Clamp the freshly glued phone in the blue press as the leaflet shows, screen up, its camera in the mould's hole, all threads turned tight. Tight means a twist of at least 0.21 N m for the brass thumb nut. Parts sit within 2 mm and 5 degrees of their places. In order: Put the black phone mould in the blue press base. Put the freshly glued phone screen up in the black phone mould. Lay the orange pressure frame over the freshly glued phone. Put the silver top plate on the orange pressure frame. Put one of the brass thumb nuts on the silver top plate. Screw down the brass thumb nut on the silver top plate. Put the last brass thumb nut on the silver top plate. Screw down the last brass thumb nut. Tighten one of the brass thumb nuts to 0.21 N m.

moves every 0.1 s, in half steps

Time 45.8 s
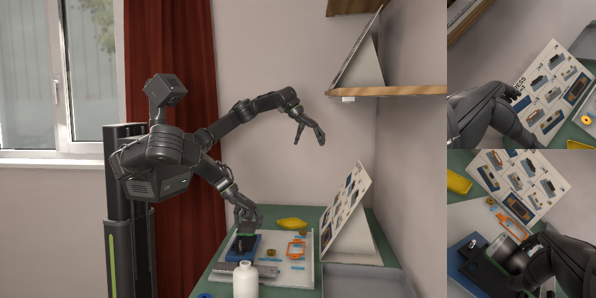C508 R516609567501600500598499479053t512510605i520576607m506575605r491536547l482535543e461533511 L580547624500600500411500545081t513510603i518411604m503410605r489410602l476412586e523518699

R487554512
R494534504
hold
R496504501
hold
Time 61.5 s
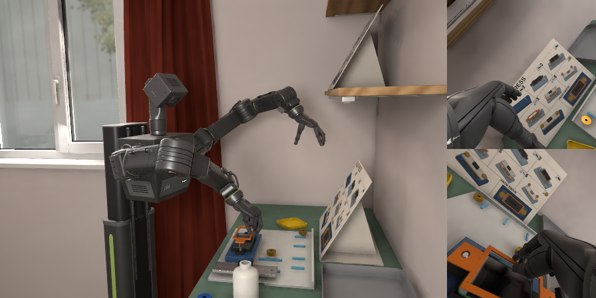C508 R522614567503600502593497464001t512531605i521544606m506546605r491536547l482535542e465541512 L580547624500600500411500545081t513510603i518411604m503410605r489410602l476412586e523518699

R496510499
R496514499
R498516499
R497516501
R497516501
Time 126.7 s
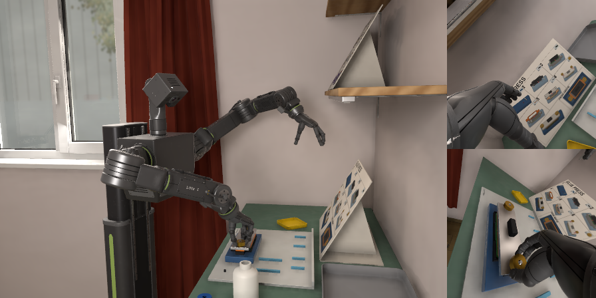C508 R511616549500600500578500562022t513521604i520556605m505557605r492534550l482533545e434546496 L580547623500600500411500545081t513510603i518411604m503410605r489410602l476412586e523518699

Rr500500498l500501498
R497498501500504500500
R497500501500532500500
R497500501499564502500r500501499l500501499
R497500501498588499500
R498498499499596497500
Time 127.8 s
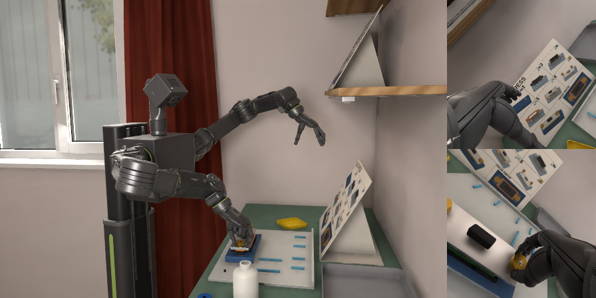C508 R511616549500600501593500464022t511522604i520556605m507558605r491535547l482535543e444550499 L581547623500600500411500545081t513510603i518411604m503410605r489410602l476412586e523518699

Rt507529488r500501500
hold
hold
hold
R497498501500538500500e547456528
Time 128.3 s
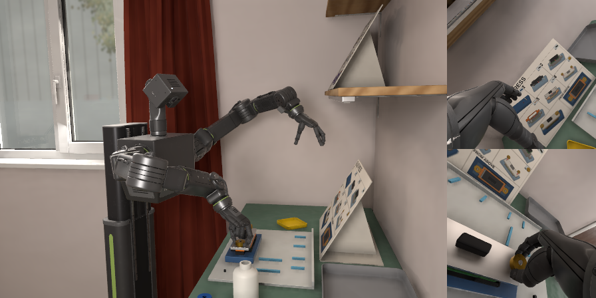C508 R511616549500600500587500451022t512522604i520556605m507557605r491536547l482535543e448549501 L580547623500600500411500545081t513510603i518411604m503410605r489410602l476412586e523518699

R497498501500570500500e585408563
R497498501500566500500e580408566
R496498499t508529488m498482492
hold
hold
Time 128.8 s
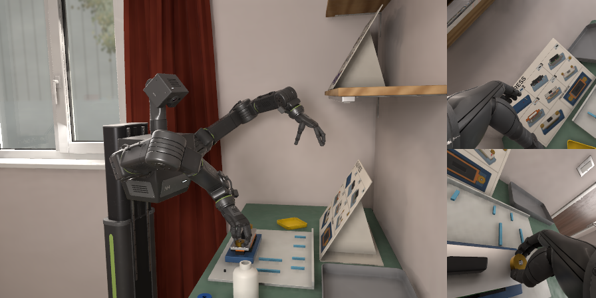C508 R511616549500600500566500425022t512522604i520556605m506558605r491536547l482535543e460536509 L581547624500600500411500545081t513510603i518411604m503410605r489410602l476412586e523518699

R496498499500502500500
hold
hold
R497498501500538500500e539460544
R496498501500570500500e563434578
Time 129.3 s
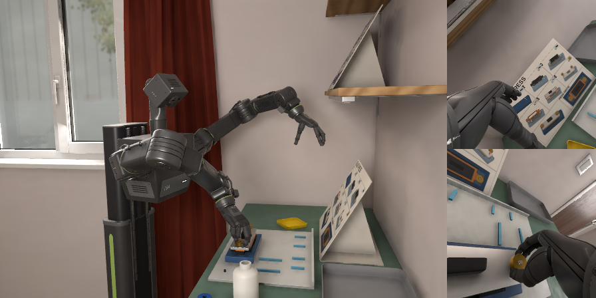C508 R511616549500600501562500422022t513522604i520556605m506557605r491536547l482535543e461534511 L580547623500600500411500545081t513510603i518411604m503410605r489410602l476412586e523518699

R497496501497568501500
Re531472543
R496498501
hold
Rt509529487
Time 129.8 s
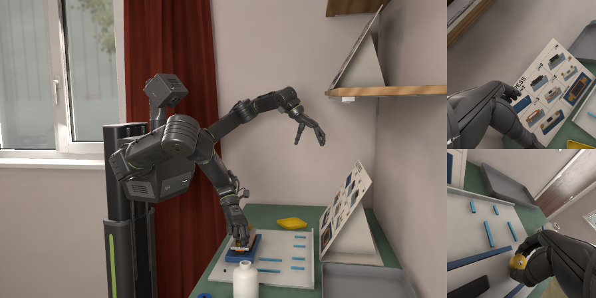C508 R511616549500600500537500407022t512522604i520556605m506558605r491536547l482535543e469527521 L581547623500600500411500545081t513510603i518411604m503410605r489410602l476412586e523518699

R496498501500508500500e506498507
R496498501500538500500e521484531
R496498501500568500500e535476555
R497498501500564500500
Re518490528
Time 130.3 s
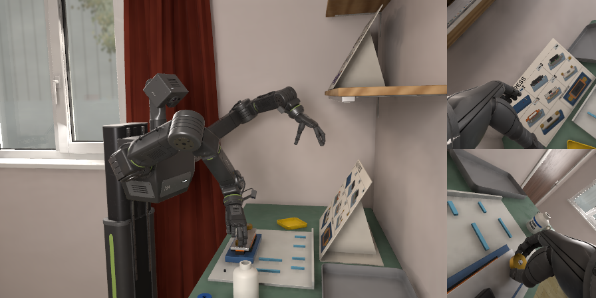C508 R511616549500600500509500400022t513522604i521556605m506558605r491536547l482535543e473524527 L581547624500600500411500545081t513510603i518411604m503410605r489410602l476412586e523518699

hold
hold
hold
R496498501500540500500e513494522
R496498501500570500500e522488540
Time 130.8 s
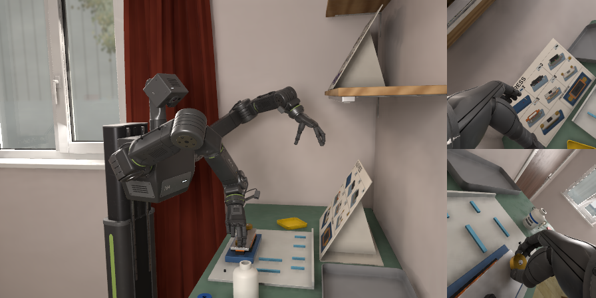C508 R511616549500600500499500400022t512522604i521556605m507558605r491536547l482535543e474523529 L581547623500600500411500545081t513510603i518411604m503410605r489410602l476412586e523518699

R496496501500566500500t510529488i497485495
R495496502500538500500
hold
R493498502t512529488m497481491
hold
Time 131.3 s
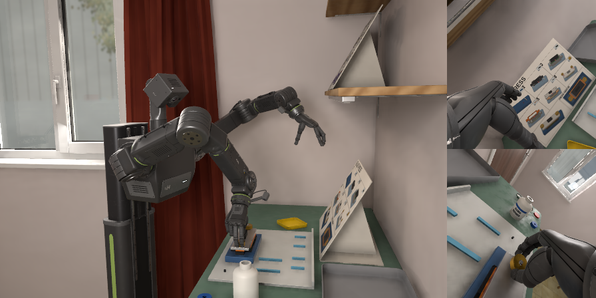C508 R511616549500600500471500404022t512522604i521555605m506558605r491536547l482535543e477522534 L581547623500600500411500545081t513510603i518411604m503410605r489410602l476412586e523518699

Rt509523492i498489497m499485494
Rt502508498i499496499m501495498e501494504
Rt498499500i499500500m503502501
Rt498499500i499501500m502502501e501492509
Rt499498500i499501500m502502500
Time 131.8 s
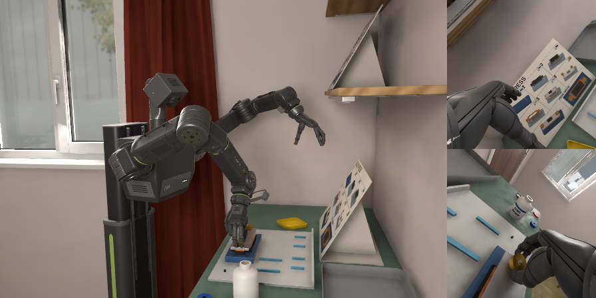C508 R511616549500600500470500405026t512520604i522558606m506560606r491536547l482535543e477521535 L581547624500600500411500545081t513510603i518411604m503410605r489410602l476412586e523518699

Rt500498500i499501500m501502500
Rt500494499i499504499m501505499r500499501l500500501
Rt501491500i499510499m500508499r500500503l501498502
Rt501493500i499510499m499505499r500499505l500499504
Ri499505500r500499503l500499503
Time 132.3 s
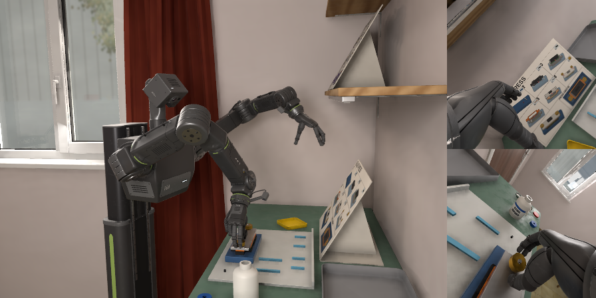C508 R511615549500600500470500405043t512512604i521568605m506568605r491535550l482533545e477521536 L580547624500600500411500545081t513510603i518411604m503410605r489410602l476412586e523518699

Rm499500500r500498503
Ri500499501r500498503l500500502
Rl500500502
Ri500499500r500500502l500500502
hold
Rl501500501
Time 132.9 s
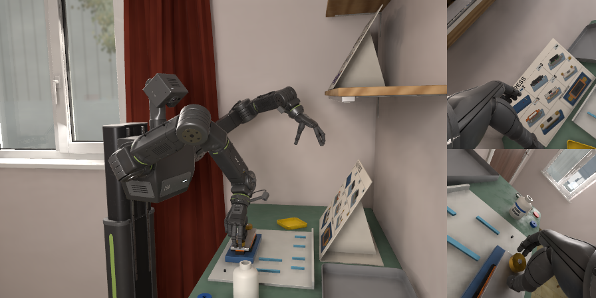C508 R511615549500600500470500405044t512511604i520567605m505568605r492533555l481533549e477521536 L581547624500600500411500545081t513510603i518411604m503410605r489410602l476412586e523518699

R498498499501496498500
R498498499501470498500
R498498499500442500500l500500501
R496498499500420500500e480476491
R498498499500412500500
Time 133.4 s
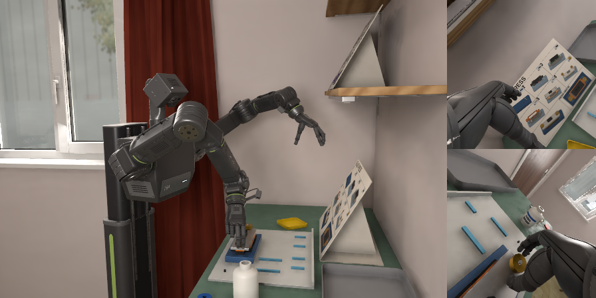C508 R511615549500600500504500400044t512511604i520567605m505568605r492533555l482533550e475518535 L581547624500600500411500545081t513510603i518411604m503410605r489410602l476412586e523518699

R497498501500410500500e468488465
R498500499500410500500
R498500499500410500500e453512432
R498500499502410501500e442530413
R496500501502410501500e429550397
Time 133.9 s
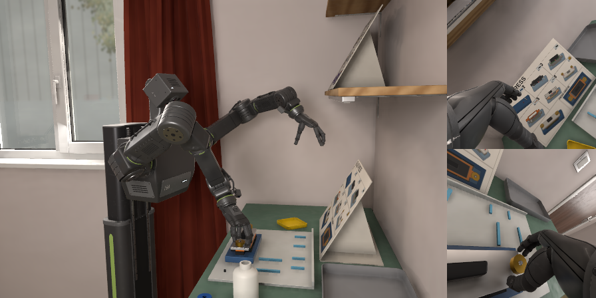C508 R511615549499600500566501425044t512511604i520567605m505568605r492533555l482533550e466518524 L581547624500600500411500545081t513510603i518411604m503410605r489410602l476412586e523518699

R496498499501416498500e423558402
R496498499501440498500
hold
hold
hold
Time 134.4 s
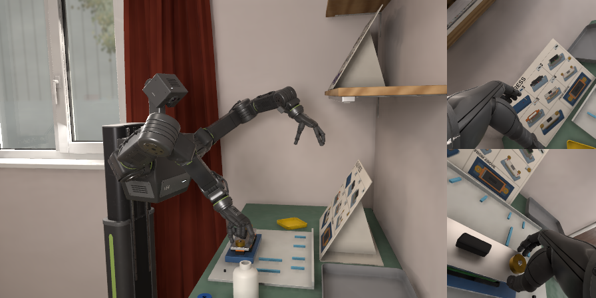C508 R511615549499600500587500451044t512511604i520567605m505568605r492533555l482533550e456525511 L580547623500600500411500545081t513510603i518411604m503410605r489410602l476412586e523518699

hold
R499500497t500503500i500497500m500498500e497514490
Rt500505500i500495500m500495500e494518487
Ri500495500
Rt500504500i500495500m500496500
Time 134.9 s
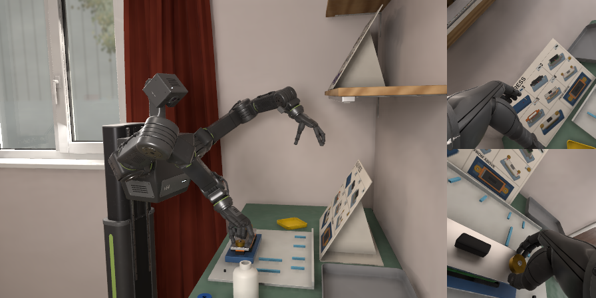C508 R511615549499600500587501451035t512515604i520563605m505563605r492533555l482533550e455527509 L580547623500600500411500545081t513510603i518411604m503410605r489410602l476412586e523518699

Rt500504500i500495500m500496500e496510492
Ri500495500m500496500
Rt500503500i500496500m500496500
Rt500503500i500496500m500496500
Rt500499500m500496500e496514492
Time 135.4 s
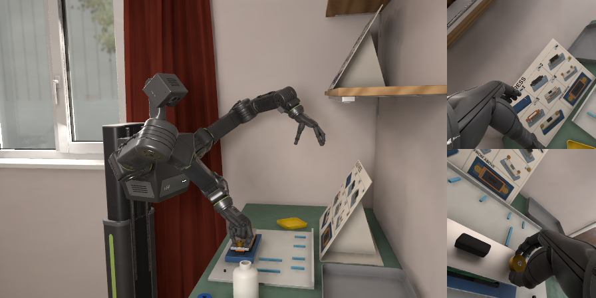C508 R511615549499600500587500451027t513518604i520557605m505558605r492533555l482533550e455529509 L580547623500600500411500545081t513510603i518411604m503410605r489410602l476412586e523518699

R498500499500506500500t500504500m500498500
R496500499500538500500t501517496i499493498m500494497r500501498l500500498
R496500501500570500500t503528491i498488496m499489495r500500497e556494540
R497498501498564499500t504530489i498485495m499487495l501500498
Rt506530489i497484495m499486495r500500498l501501498
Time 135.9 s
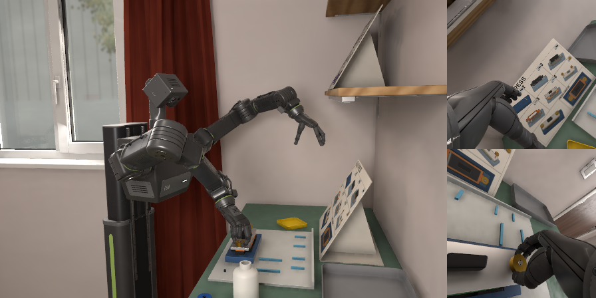C508 R511615549499600500567500426022t507521603i521554605m505557605r492533553l482533548e461530512 L581547624500600500411500545081t513510603i518411604m503410605r489410602l476412586e523518699

R498498499498514499500t510529489r500500498
Rt512530489m500485494r500500498l500500498
Rt513530489r500500498l500500498
hold
R496498499500506500500t514530488r500501498l500501498e507492509
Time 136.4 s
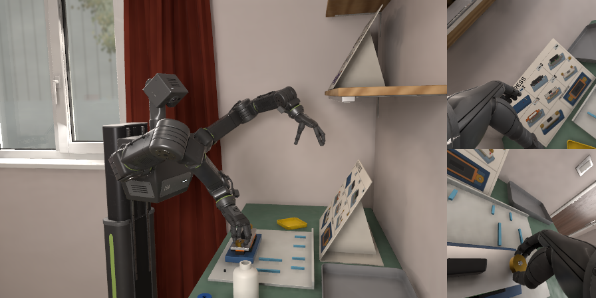C508 R511615549500600499565500424022t506521604i521554605m506557605r492534550l482534545e462529514 L581547624500600500411500545081t513510603i518411604m503410605r489410602l476412586e523518699

R496500499500538500500e534470542
R496500499500568500500e554454575
R498498499498564499500t515530488r500501499l500501499e547460568
hold
Rt512529488m498482492r500501499
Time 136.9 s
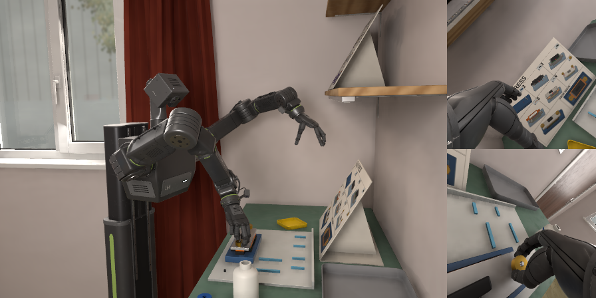C508 R512615549500600499538499407021t510522604i521552605m507558605r492535548l482535543e469523524 L581547624500600500411500545081t513510603i518411604m503410605r489410602l476412586e523518699

hold
hold
Rt510523493i498491497m498486495
Rt504508499i499497499m499495499e502492507
Rt500499500i500501500m500501500
Rt500499500i500502500m500501500
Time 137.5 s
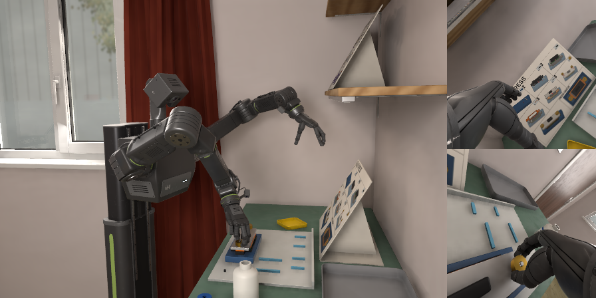C508 R512615549500600499537499407024t509520604i522553605m507559606r492536547l482536543e470522525 L581547624500600500411500545081t513510603i518411604m503410605r489410602l476412586e523518699

Rt501499500i499502500m500502500
R494500498502502501500t500498500i499501500m500502500
Rt501495500i500506500m500505500r500499501l500499501
Rt502491500i499513500m499509500r500499504
R496498499500500500500t502493500i498514499m499506499r500499503l500499502
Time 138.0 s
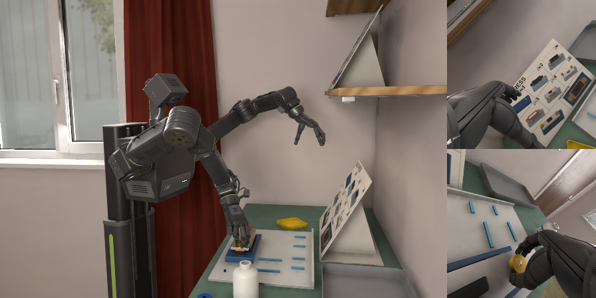C508 R511615549500600500536500407037t511514604i521562606m507565606r492535549l481535544e470521525 L580547623500600500411500545081t513510603i518411604m503410605r489410602l476412586e523518699

Rt502497500i498507499r500499506l501498503
Ri499500500m499500500l501499504
Rl500500503
Rl500500502
R497500501r500500501
Rl500499502
Rl500500501
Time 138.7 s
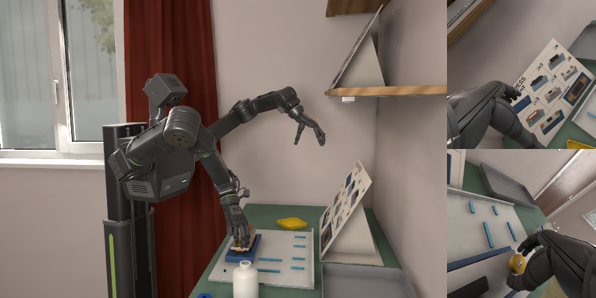C508 R511615549500600500536500407044t513511604i520568605m505568605r492534555l482533550e470521525 L580547624500600500411500545081t513510603i518411604m503410605r489410602l476412586e523518699

hold
hold
R499482504500492500500e492484504
R500464511500478500500e480470501
R504458525500450500500e472466496
R507464539500424500500e466472488
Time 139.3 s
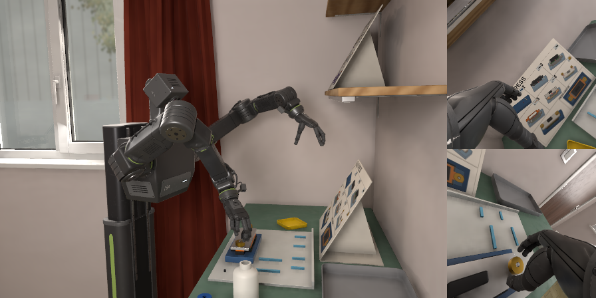C508 R512610551499600499552500415044t513511604i520568605m505568605r492534555l482533550e467518525 L581547624500600500411500545081t513510603i518411604m503410605r489410602l476412586e523518699

R507478550500408500500e467490473
R509490552502400501500e464526446
R508496554503398499500e460560424
R509498552503398499500e459566425
R509498550503398499500e463560439
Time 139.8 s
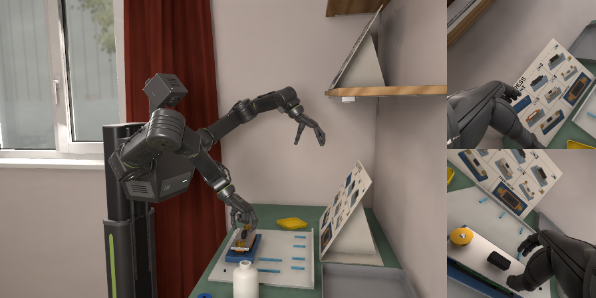C508 R514608563499600499596501473044t513511604i520567605m505568605r492534555l482533550e460523515 L581547623500600500411500545081t513510603i518411604m503410605r489410602l476412586e523518699

R509500552503396499500e471536462
R511500553503396499500e482518479
R511500553503396497500e495508492
R511498553503398499500e506508500
R511498553503398499500e518516504
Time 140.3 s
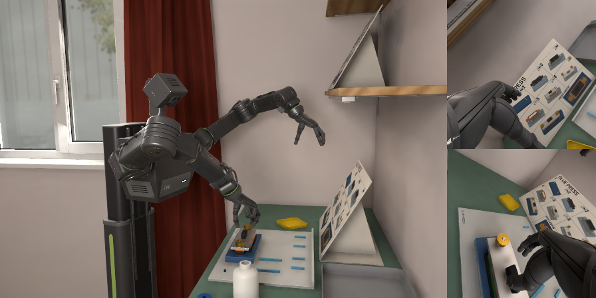C508 R516609574499600499588502548044t513511604i520567605m505568605r492534555l482533550e457527511 L580547624500600500411500545081t513510603i518411604m503410605r489410602l476412586e523518699

R512500554503400499500e528548500
R512504554505402498500e532580493
R511512551504402499500
R509522550506406500500
R505532540506426500500
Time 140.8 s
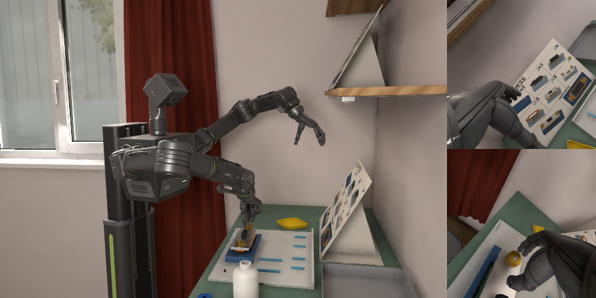C508 R519611585499600499534501594044t513511604i520567605m505568605r492534555l482533550e465542511 L581547623500600500411500545081t513510603i518411604m503410605r489410602l476412586e523518699

R501536526504452499500
R500526513503476499500
R498512506501490498500
hold
hold
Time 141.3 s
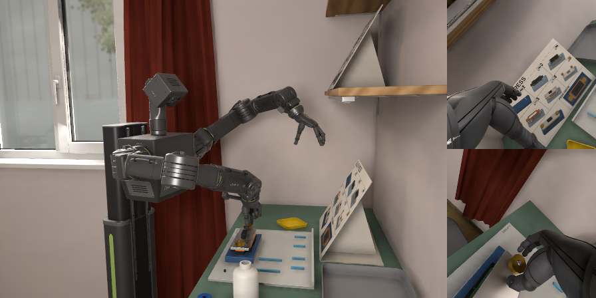C508 R520615588500600501518499598044t513511604i520567605m505568605r492534555l482533550e468551513 L580547624500600500411500545081t513510603i518411604m503410605r489410602l476412586e523518699

R498500499
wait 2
R496498499t500505500i500495500m500495500
R495498496
Rt500505500i500495500m500495500
Rt500504500i500495500m500495500
Rt500504500i500495500m500495500
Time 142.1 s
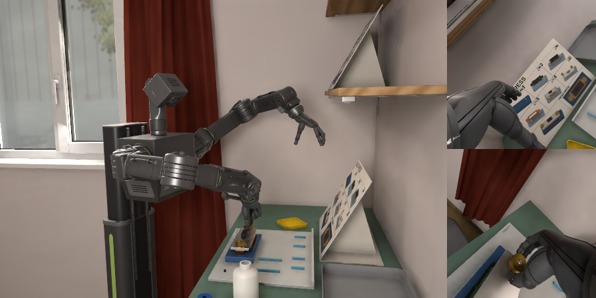C508 R519615588500600501518499598033t513516604i520561605m505562605r492534555l482533550e468551513 L580547624500600500411500545081t513510603i518411604m503410605r489410602l476412586e523518699

Rt500504500i500495500m500495500
Rt500504500i500495500m500495500
Rt500501500i500499500m500499500
Rt501512497i499494498m500494497r500500499
R498500499500506500500t502523492i499489496m500489495r500500497l500500498
R498500499498538499500t503530489i498485495m499486494l501500498e496460501
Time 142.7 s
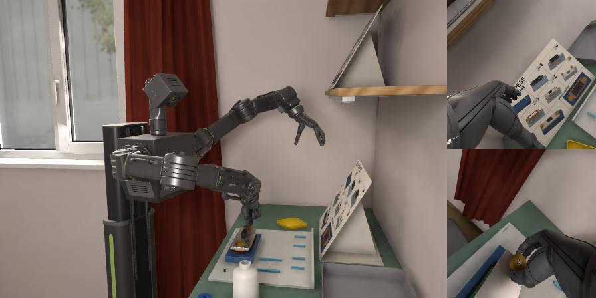C508 R519616587500600500521500598024t513520604i520557605m505557605r492534554l482533549e468551513 L581547623500600500411500545081t513510603i518411604m503410605r489410602l476412586e523518699

R498500499498572499500
R498498499500590500500t504529489i498485495m499485494r500500498l501501498e498402518
R496500501502588501500i498484495r500500498l500500498e497448509
R498500499502588501500r500500498l500500498
R499500497500596500500t505526491i498487497m500486495r500500498l500500498
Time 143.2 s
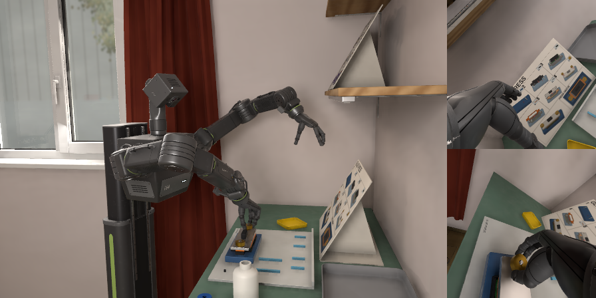C508 R519616588498600500574502567023t510521604i521555605m504557605r492533551l482533546e467539514 L581547624500600500411500545081t513510603i518411604m503410605r489410602l476412586e523518699

R499498497501606498500t507529489i498486496m500484494r500500498
R501498498501612498500r500500498l500500498
R501498498501614498500r500501498l500501498e546540538
R499498497500614500500t508528489i496486495e561498567
R499498497498614499500t508527489i496487495m499485493e570454589
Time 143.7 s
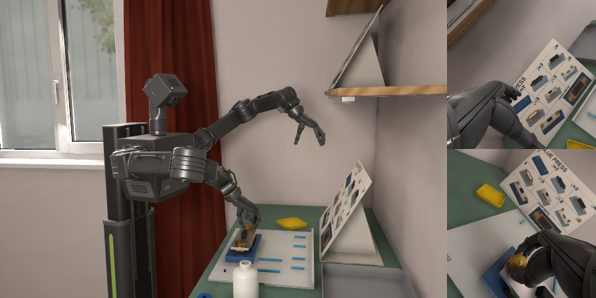C508 R519616588499600501600502491023t510521604i521555605m505557605r492534548l482535543e474548519 L580547624500600500411500545081t513510603i518411604m503410605r489410602l476412586e523518699

R499498497498614499500r499501499e570424613
R497498497496600499500t508529488i497486495m499484493e556416614
R497498497496564499500m500485494
R496498494498530499500t509529488r500501500
R496498494500510500500e503490514
